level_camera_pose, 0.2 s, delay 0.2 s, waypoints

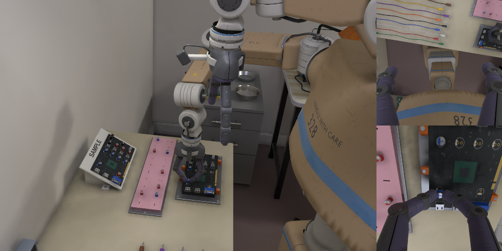R 45 801 932, 0 100 0, 99 0 -10, 5, tips 0 -11 146, 0 11 147. L 80 378 630, 0 100 0, -11 0 99, 126, tips 0 75 146, 0 -74 147. Base. Camera 848, 3 54 84, 100 -6 0
R511700483500600500599500490005t500500500i500500500 L520595407500600500489500599126t500500500i500500500 B500500500

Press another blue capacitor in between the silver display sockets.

R511701483500600500599500489000t500508497i500487494
